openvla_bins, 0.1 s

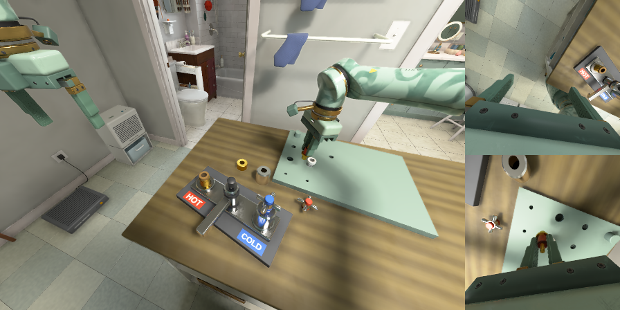R 244 -19 502, 0 73 68, -13 -68 72, 18. L -339 -72 323, 0 73 69, 100 6 -6, 110. Base. Camera 441, 0 -73 -69

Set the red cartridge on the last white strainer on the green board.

142 127 132 128 131 131 1 128 128 128 128 128 128 255 128 128 128
